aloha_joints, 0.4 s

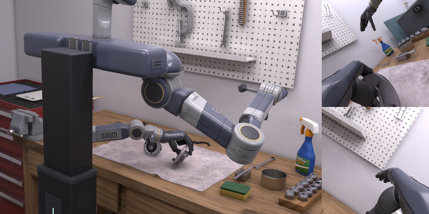R joints 80 69 -74 94 80 -32 -4, 600 -361 280, 58 21 -79, 79 10 60, 96, tips 15 -12 123, 21 106 124, 4 106 125, -13 107 122, -28 104 102. L joints -107 -9 62 101 5 -23 4, 430 -104 59, 43 -42 -80, -58 56 -60, 0, tips 12 -38 121, 22 -53 123, 6 -54 125, -10 -43 55, -22 -42 51. Torso joints 678. Base. Camera -932 -956 677, 78 57 -26, 60 -80 4
[-1.861, -0.161, 1.091, 1.763, 0.085, -0.402, 0.065, 0.00, 0.012, -0.038, 0.121, 0.022, -0.053, 0.123, 0.006, -0.054, 0.125, -0.010, -0.043, 0.055, -0.022, -0.042, 0.051, 1.390, 1.197, -1.292, 1.632, 1.389, -0.559, -0.072, 1.00, 0.015, -0.012, 0.123, 0.021, 0.106, 0.124, 0.004, 0.106, 0.125, -0.013, 0.107, 0.122, -0.028, 0.104, 0.102, 0.678, 0.000, 0.000, 0.000]

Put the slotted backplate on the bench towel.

[-1.603, 0.269, 1.118, 1.707, 0.128, -0.883, -0.438, 0.00, 0.015, -0.067, 0.106, 0.020, -0.041, 0.118, 0.004, -0.037, 0.114, -0.010, -0.044, 0.055, -0.021, -0.041, 0.052, 1.389, 1.198, -1.293, 1.633, 1.386, -0.559, -0.069, 1.00, 0.015, -0.012, 0.123, 0.021, 0.106, 0.124, 0.004, 0.106, 0.125, -0.013, 0.107, 0.122, -0.028, 0.104, 0.102, 0.678, 0.000, 0.000, 0.000]
